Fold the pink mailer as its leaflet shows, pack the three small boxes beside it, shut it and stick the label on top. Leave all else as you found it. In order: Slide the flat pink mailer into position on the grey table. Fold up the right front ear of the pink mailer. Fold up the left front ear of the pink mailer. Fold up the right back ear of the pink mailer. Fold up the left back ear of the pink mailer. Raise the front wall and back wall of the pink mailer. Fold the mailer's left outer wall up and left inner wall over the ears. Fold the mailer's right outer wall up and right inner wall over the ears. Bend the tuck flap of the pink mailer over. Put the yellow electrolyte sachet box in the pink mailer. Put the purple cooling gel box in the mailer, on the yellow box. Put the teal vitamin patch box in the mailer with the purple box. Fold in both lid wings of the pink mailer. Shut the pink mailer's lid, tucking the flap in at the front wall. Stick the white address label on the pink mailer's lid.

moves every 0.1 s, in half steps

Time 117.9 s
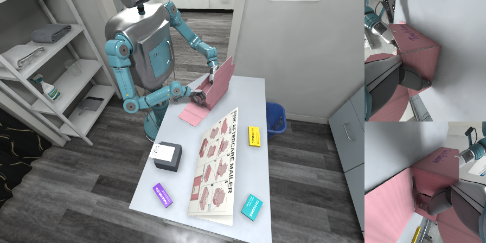C554 R523702428560558445563508577000t514537623i520550624m505547623e412683422 L554702470568566468556482581011t514459624i521431624m504433624e515676569

L501544504493506487500
hold
L501544504492504489500
hold
hold
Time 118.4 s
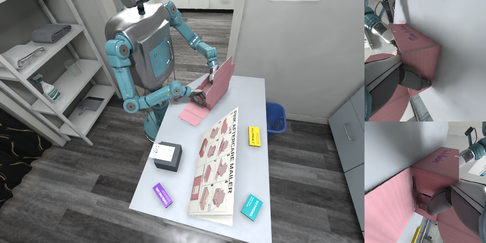C554 R523702428560558445563508577000t514537623i520550624m505547623e412683422 L554702470568566468556482581011t514459624i521431624m504433624e515676569

R506504497500500500500 L506504497500500500500
hold
hold
Lt501493498i500502501m500502500
hold
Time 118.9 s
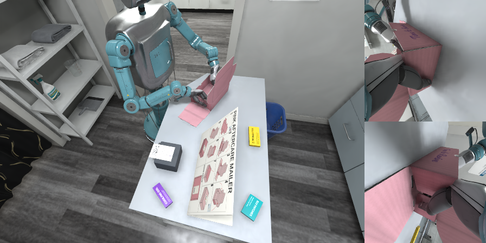C554 R524701428560557444563508577000t515537623i520550624m505547624e412683421 L555702470567568470556481581010t515457624i521431624m504433625e515676568

Li500502500
L497508500t499493497
L494510500496502496500
L490514501492502491500
L490514501493502490500
